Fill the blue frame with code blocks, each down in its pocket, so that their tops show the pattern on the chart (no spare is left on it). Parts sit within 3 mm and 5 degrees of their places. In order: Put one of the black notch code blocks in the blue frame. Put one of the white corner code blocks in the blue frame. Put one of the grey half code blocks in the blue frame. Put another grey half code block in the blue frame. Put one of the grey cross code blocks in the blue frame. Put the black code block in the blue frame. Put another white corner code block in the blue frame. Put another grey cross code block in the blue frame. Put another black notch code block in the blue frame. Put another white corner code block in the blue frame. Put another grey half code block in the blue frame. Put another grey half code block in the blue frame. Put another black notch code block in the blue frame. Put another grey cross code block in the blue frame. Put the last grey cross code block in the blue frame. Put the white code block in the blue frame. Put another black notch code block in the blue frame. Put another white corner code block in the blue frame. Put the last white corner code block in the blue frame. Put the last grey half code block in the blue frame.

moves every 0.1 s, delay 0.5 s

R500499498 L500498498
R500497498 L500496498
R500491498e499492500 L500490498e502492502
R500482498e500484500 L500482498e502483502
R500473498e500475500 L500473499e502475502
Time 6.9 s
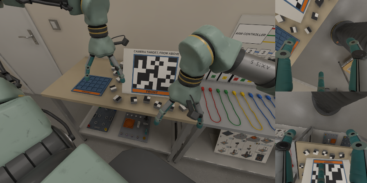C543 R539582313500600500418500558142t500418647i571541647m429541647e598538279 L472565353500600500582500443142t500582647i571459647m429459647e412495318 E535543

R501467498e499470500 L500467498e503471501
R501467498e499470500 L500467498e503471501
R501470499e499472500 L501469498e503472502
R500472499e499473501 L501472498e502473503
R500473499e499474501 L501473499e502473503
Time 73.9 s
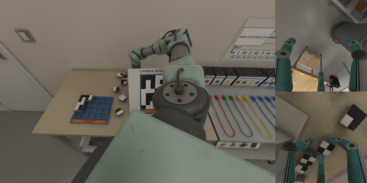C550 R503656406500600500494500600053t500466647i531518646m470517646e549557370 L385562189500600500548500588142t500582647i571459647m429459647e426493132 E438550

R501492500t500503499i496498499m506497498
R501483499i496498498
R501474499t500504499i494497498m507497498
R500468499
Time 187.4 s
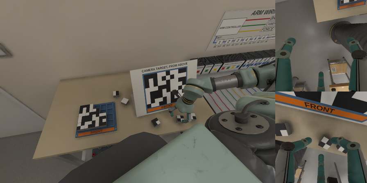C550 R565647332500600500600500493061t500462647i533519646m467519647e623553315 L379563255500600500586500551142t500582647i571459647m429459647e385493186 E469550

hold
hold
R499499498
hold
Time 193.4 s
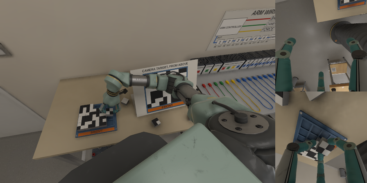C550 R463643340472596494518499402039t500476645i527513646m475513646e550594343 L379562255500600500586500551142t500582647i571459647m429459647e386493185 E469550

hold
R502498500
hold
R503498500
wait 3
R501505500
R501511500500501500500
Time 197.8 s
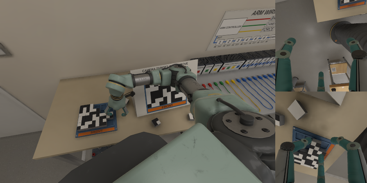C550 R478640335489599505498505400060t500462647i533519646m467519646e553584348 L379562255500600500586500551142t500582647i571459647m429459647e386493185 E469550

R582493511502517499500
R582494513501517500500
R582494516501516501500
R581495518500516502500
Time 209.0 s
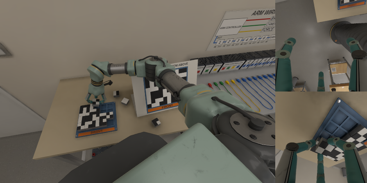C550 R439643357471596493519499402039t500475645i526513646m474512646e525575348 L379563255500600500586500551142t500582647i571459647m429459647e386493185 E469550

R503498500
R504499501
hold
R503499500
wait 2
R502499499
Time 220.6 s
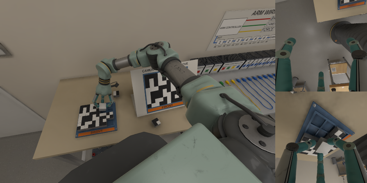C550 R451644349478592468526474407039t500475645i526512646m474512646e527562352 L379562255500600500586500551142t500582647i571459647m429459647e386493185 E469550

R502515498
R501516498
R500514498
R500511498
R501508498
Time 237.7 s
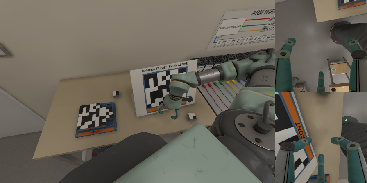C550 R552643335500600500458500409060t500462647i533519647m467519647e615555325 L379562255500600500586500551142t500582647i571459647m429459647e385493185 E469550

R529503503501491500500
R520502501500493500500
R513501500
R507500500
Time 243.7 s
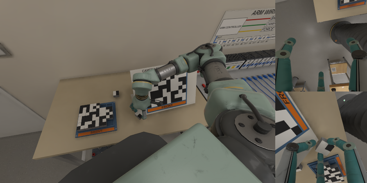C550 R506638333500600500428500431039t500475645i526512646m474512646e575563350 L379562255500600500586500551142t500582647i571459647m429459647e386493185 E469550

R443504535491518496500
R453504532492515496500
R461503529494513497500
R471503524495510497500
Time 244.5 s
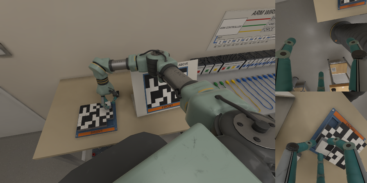C550 R459641351505597477404498472039t500475645i526512646m474512646e527569350 L379562255500600500586500551142t500582647i571459647m429459647e386493185 E469550

R499499502500501500500
hold
hold
hold
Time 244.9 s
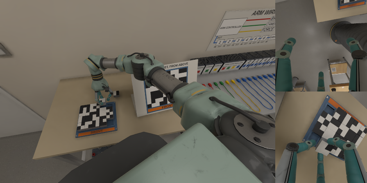C550 R451643357506596471402500481039t500475645i526512646m474512646e512569345 L379562255500600500586500551142t500582647i571459647m429459647e386493185 E469550

hold
hold
R504498500
hold
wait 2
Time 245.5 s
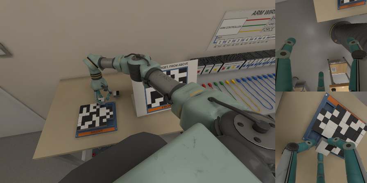C550 R450643358506596471402500482039t500475645i526512646m474512646e508569343 L379562255500600500586500551142t500582647i571459647m429459647e386493185 E469550

hold
R502505499500501501500
R503511499
R503516498
R502516498
R501515497
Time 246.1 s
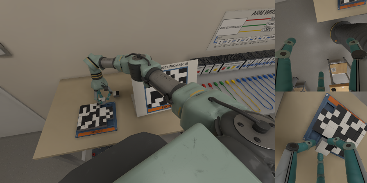C550 R451643359506596471402500482039t500475645i526512646m474512646e508569343 L379562255500600500586500551142t500582647i571459647m429459647e386493185 E469550

R500511497
R500507497
R501504497
R502503499
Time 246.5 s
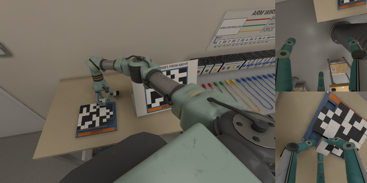C550 R451647359505596471402500483039t500475645i526512646m474512646e508571343 L379562255500600500586500551142t500582647i571459647m429459647e386493185 E469550

R503503500
hold
R502501499
R503500499t500498500i495500499m504500499
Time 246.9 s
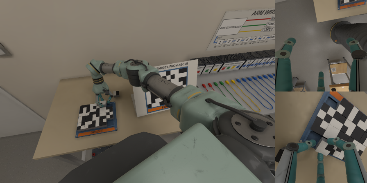C550 R450651358505596471402500483039t500475645i526512646m474512646e507574341 L379562255500600500586500551142t500582647i571459647m429459647e386493185 E469550

R504500499t500494501i499502500m500502500
R504499500t500488501i506506500m493506500
Rt500489501i506506500m492506500
Ri506505500
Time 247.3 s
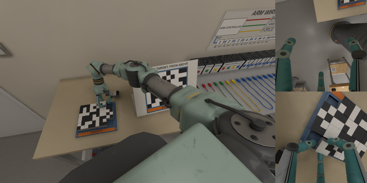C550 R450652358505596471402500483039t500475645i526512646m474513646e506575340 L379562255500600500586500551142t500582647i571459647m429459647e386493185 E469550

Ri503502500m497502500
R502498498i501501500
hold
Rm501500500
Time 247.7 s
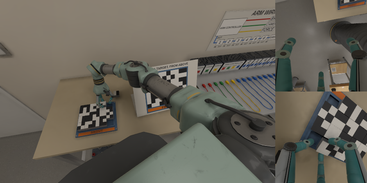C550 R451653358505596471402500483051t500467646i529516647m471516646e506575340 L379562255500600500586500551142t500582647i571459647m429459647e386493185 E469550

hold
hold
hold
Re493493499
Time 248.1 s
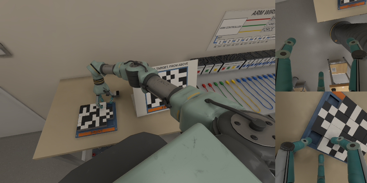C550 R451653358505596471402500483060t500462646i533519647m467519646e506575340 L379562255500600500586500551142t500582647i571459647m429459647e386493185 E469550

hold
Re491488499
Re490489499
Re490488498
Re490491498
Re490490497
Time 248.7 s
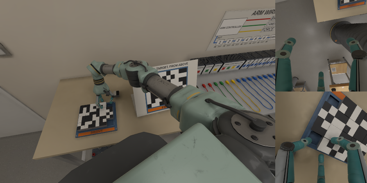C550 R451653358505596471402500483060t500462646i533519647m467519646e506575340 L379562255500600500586500551142t500582647i571459647m429459647e386493185 E469550

hold
hold
hold
hold
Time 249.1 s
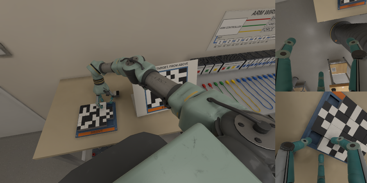C550 R451653358505596471402500483060t500462646i533519647m467519646e504570341 L379562255500600500586500551142t500582647i571459647m429459647e386493185 E469550

R503494499
R503489499
R502484499
R503482499
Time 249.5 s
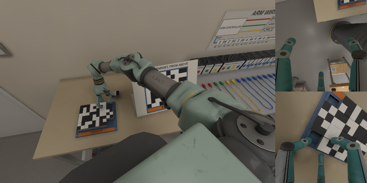C550 R451653358505596471402500483060t500462646i533519647m467519646e503567341 L379562255500600500586500551142t500582647i571459647m429459647e386493185 E469550

R504482502501496501500
R506484507502492503500
R510487512503485505500e505487505
R513489518505480507500
R517490522506474508500
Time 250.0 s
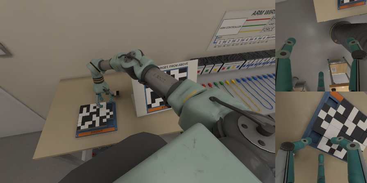C550 R451650358505596471402500483060t500462646i533519647m467519646e504565342 L379562255500600500586500551142t500582647i571459647m429459647e386493185 E469550

R521492525508469508500
R526493527509465508500
R529494529510462508500
R531494528510461507500
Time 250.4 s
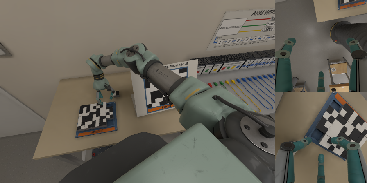C550 R453645362504597474404497471060t500462646i533519647m467519646e506560344 L379562255500600500586500551142t500582647i571459647m429459647e386493185 E469550

R533495527510460505500
R535495526509460504500
R536496524507459503500
R537497523505460502500
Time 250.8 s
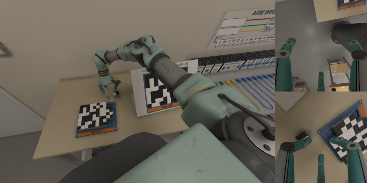C550 R459642371502599485422492438060t500462646i533519647m467519646e513555348 L379562255500600500586500551142t500582647i571459647m429459647e386493185 E469550

R537498522502459501500
R538499521501460500500
R539500521500459500500
R540501519500459500500
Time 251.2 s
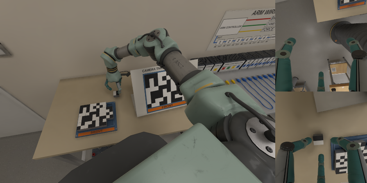C550 R470641381500600497461497408060t500462646i533519647m467519646e525550352 L379562255500600500586500551142t500582647i571459647m429459647e386493185 E469550

R540501518500459500500
R540502517500459500500
R540502517500459500500
R540503517500459500500
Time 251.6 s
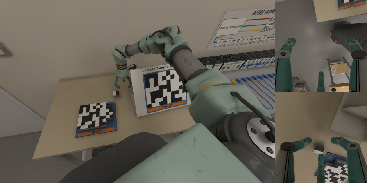C550 R483641389500600500509500400060t500462646i533519647m467519646e535549354 L379562255500600500586500551142t500582647i571459647m429459647e386493185 E469550

R540504516500460500500
R541505516501460500500
R541505515501460500500
R538505514500461500500
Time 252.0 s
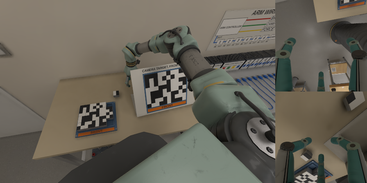C550 R496642395500600500555500417060t500462646i533519647m467519646e544550355 L379562255500600500586500551142t500582647i571459647m429459647e386493185 E469550

R534505513500465500500
R530505511500470500500
R525504509500474500500
R520503507500480500500
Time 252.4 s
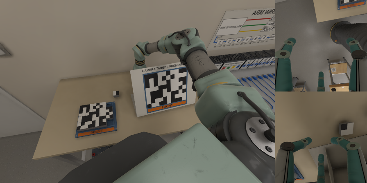C550 R510644401500600500588500452060t500462646i533519647m467519646e552551355 L379562255500600500586500551142t500582647i571459647m429459647e386493185 E469550

R515502505500484500500
R511501503501489500500
R507500501501493500500
R504499500
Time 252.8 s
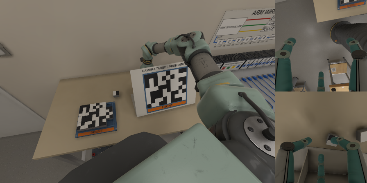C550 R522646406500600500600500491060t500462646i533519647m467519646e557554354 L379562255500600500586500551142t500582647i571459647m429459647e386493185 E469550

R502499499500498500500
hold
hold
hold
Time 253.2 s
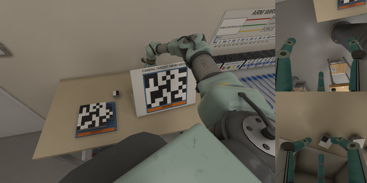C550 R527647408500600500600500510060t500462646i533519647m467519646e559556354 L379562255500600500586500551142t500582647i571459647m429459647e386493185 E469550

hold
hold
hold
R499498498
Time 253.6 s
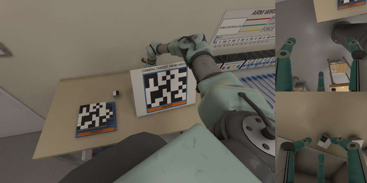C550 R528647408500600500599500512060t500462646i533519647m467519646e560556354 L379562255500600500586500551142t500582647i571459647m429459647e386493185 E469550

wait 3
R501505499
R500511500
R500517500
R500518499
R501515499t500503499i495497499m504497499
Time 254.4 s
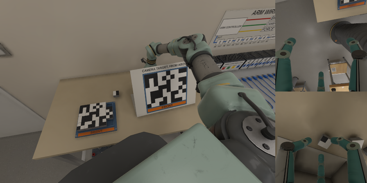C550 R527647408500600500599500512060t500462646i533519647m467519646e560556354 L379562255500600500586500551142t500582647i571459647m429459647e386493185 E469550

R501511498t500503500i497498500m502498500
R501506498t500500501i500499500m500500501
R501503498t500503500i496498500m504498500
Rt500503500i498499500m502499500
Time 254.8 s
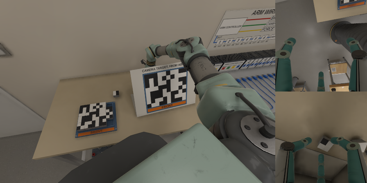C550 R527651409500600500599500512060t500462646i533519647m467519646e558559354 L379562255500600500586500551142t500582647i571459647m429459647e386493185 E469550

R501499499t500505500i496498500m504498500
R502498499t500504500i496498500m504498500
Rt500504500
R502496498t500502500i499499500m501500500
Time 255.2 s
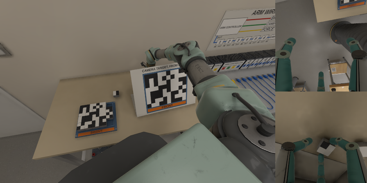C550 R527656409500600500599500512056t500464647i531518646m469518647e556562353 L379562255500600500586500551142t500582647i571459647m429459647e386493185 E469550

R501492498t500502500i496498499m504498499
R501483498t500503499i495497498m506497498
R501474499t500504499i493497498m507496498
R501468499
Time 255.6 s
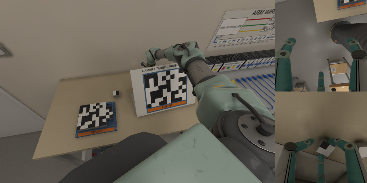C550 R527656409500600500599500512046t500469646i527515646m473516647e556563353 L379562255500600500586500551142t500582647i571459647m429459647e386493185 E469550

R502468498
R501477498
hold
hold
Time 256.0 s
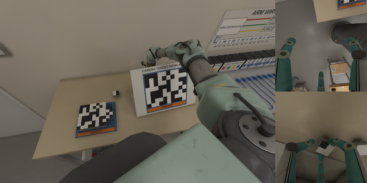C550 R527653409500600500599500512042t500473646i526514646m474514646e557561353 L379562255500600500586500551142t500582647i571459647m429459647e386493185 E469550

hold
R500498499
hold
R499498498
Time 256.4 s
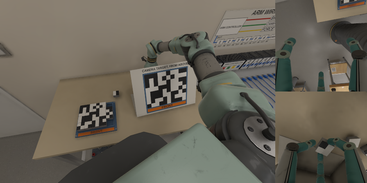C550 R528644409500600500599500512040t500475645i526513646m474512646e561554354 L379562255500600500586500551142t500582647i571459647m429459647e386493185 E469550

R492497497500497500500
R483495495500493500500
R471493493500488500500
R460492490500484500500
R448491486500479500500
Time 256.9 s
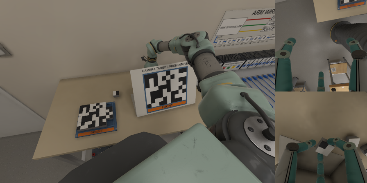C550 R528644409500600500599500512040t500475645i526513646m474512646e561554354 L379562255500600500586500551142t500582647i571459647m429459647e386493185 E469550

R440490482500476500500
R433490476500472500500e455494499
R430491469500470500500e453492497
R432493460500469500500
